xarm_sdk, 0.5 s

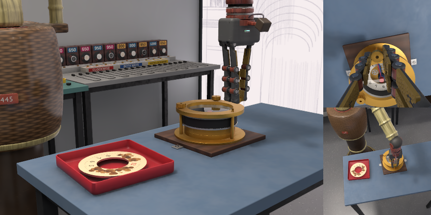R 548 506 138, 0 0 -100, 11 -99 0, 22. Camera 1341 -67 334, -88 41 -23, 43 91 -1
arm.set_servo_cartesian([548.2, 506.4, 138.4, 180.0, -0.2, 6.5])
arm.set_gripper_position(141)

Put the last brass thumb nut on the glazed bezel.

arm.set_servo_cartesian([530.6, 508.2, 121.9, 180.1, 0.3, 32.4])
arm.set_gripper_position(89)
